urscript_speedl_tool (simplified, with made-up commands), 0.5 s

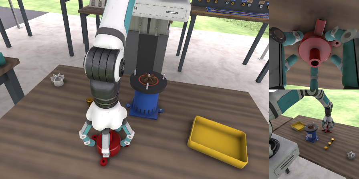R -51 429 314, 0 100 0, 63 0 -78, 79, tips 0 -47 146, 45 -14 146, 28 39 146, -28 38 146, -45 -15 146. Base. Camera 475, 4 60 80, 100 -7 0

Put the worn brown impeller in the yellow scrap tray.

speedl(in_tool([0.000, -0.001, -0.047, 0.00, 0.00, 0.00]), a=5)
rq_move(128)
set_thumb([0.000, 0.000, 0.000])
set_index([0.000, 0.000, 0.000])
set_middle([0.000, 0.000, 0.000])
set_ring([0.000, 0.000, 0.000])
set_little([0.000, 0.000, 0.000])
set_base([0.000, 0.000, 0.000])
